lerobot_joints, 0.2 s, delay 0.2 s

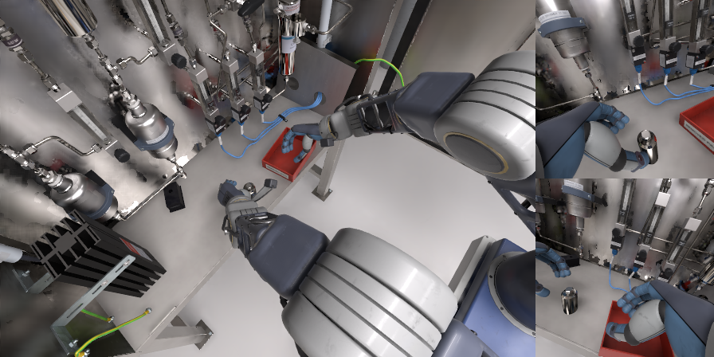R joints -18 48 -34 109 -63 -47 98, 776 -99 126, 8 54 -84, 99 -14 0, 27, tips 12 20 104, 18 59 106, 3 59 105, -10 60 102. L joints 11 49 13 102 -44 -18 65, 813 56 97, 11 -54 -84, -98 -21 0, 51, tips 13 -8 104, 17 -71 105, 3 -71 105, -10 -72 102. Torso joints 493. Camera 536 232 743, 34 -33 -88, -75 -66 -4
{"right_j1.pos": -18.2, "right_j2.pos": 47.7, "right_j3.pos": -34.5, "right_j4.pos": 108.8, "right_j5.pos": -63.3, "right_j6.pos": -47.5, "right_j7.pos": 98.2, "right_grip.pos": 33, "right_thumb_x.pos": 12.1, "right_thumb_y.pos": 19.7, "right_thumb_z.pos": 104.4, "right_index_x.pos": 17.7, "right_index_y.pos": 59.0, "right_index_z.pos": 105.6, "right_middle_x.pos": 3.4, "right_middle_y.pos": 59.1, "right_middle_z.pos": 105.1, "right_ring_x.pos": -10.4, "right_ring_y.pos": 59.6, "right_ring_z.pos": 102.4, "left_j1.pos": 10.5, "left_j2.pos": 49.1, "left_j3.pos": 12.7, "left_j4.pos": 101.9, "left_j5.pos": -43.8, "left_j6.pos": -18.2, "left_j7.pos": 64.7, "left_grip.pos": 63, "left_thumb_x.pos": 12.7, "left_thumb_y.pos": -7.9, "left_thumb_z.pos": 104.5, "left_index_x.pos": 17.5, "left_index_y.pos": -71.2, "left_index_z.pos": 105.4, "left_middle_x.pos": 3.5, "left_middle_y.pos": -71.4, "left_middle_z.pos": 105.4, "left_ring_x.pos": -10.4, "left_ring_y.pos": -71.7, "left_ring_z.pos": 102.3, "t1.pos": 493.0}

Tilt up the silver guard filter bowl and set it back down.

{"right_j1.pos": -18.1, "right_j2.pos": 47.7, "right_j3.pos": -34.5, "right_j4.pos": 108.8, "right_j5.pos": -63.3, "right_j6.pos": -47.5, "right_j7.pos": 98.2, "right_grip.pos": 33, "right_thumb_x.pos": 12.3, "right_thumb_y.pos": 19.5, "right_thumb_z.pos": 104.4, "right_index_x.pos": 17.7, "right_index_y.pos": 58.9, "right_index_z.pos": 104.9, "right_middle_x.pos": 3.4, "right_middle_y.pos": 59.3, "right_middle_z.pos": 105.2, "right_ring_x.pos": -10.5, "right_ring_y.pos": 59.6, "right_ring_z.pos": 102.4, "left_j1.pos": 4.5, "left_j2.pos": 54.1, "left_j3.pos": 8.2, "left_j4.pos": 99.4, "left_j5.pos": -37.0, "left_j6.pos": -21.7, "left_j7.pos": 61.2, "left_grip.pos": 46, "left_thumb_x.pos": 12.7, "left_thumb_y.pos": -14.9, "left_thumb_z.pos": 104.5, "left_index_x.pos": 17.4, "left_index_y.pos": -62.8, "left_index_z.pos": 105.4, "left_middle_x.pos": 3.5, "left_middle_y.pos": -63.0, "left_middle_z.pos": 105.5, "left_ring_x.pos": -10.4, "left_ring_y.pos": -63.2, "left_ring_z.pos": 102.3, "t1.pos": 493.1}
